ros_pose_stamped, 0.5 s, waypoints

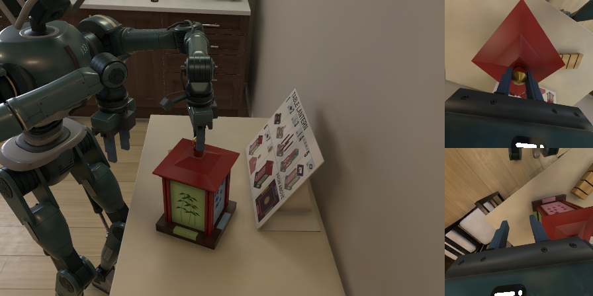R 410 -147 318, -1 1 -100, -13 99 2, 44. L 529 26 288, 0 2 -100, -66 75 1, 28. Base. Camera 981 -742 895, -37 73 -57, 88 48 5
right_pose: {position: {x: 0.4104, y: -0.1472, z: 0.3184}, orientation: {x: 0.063, y: -0.998, z: -0.007, w: 0.003}}
right_gripper: {position: 0.0443}
left_pose: {position: {x: 0.5287, y: 0.0264, z: 0.2876}, orientation: {x: -0.354, y: 0.935, z: 0.007, w: 0.005}}
left_gripper: {position: 0.0283}
base: {forward: 0.0000, left: 0.0000, turn_left: 0.000}

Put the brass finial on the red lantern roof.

right_pose: {position: {x: 0.4103, y: -0.1473, z: 0.3184}, orientation: {x: 0.064, y: -0.998, z: -0.007, w: 0.003}}
left_pose: {position: {x: 0.5286, y: 0.0249, z: 0.2875}, orientation: {x: 0.184, y: 0.983, z: 0.010, w: -0.008}}
left_gripper: {position: 0.0000}
base: {forward: -0.0001, left: 0.0000, turn_left: 0.000}
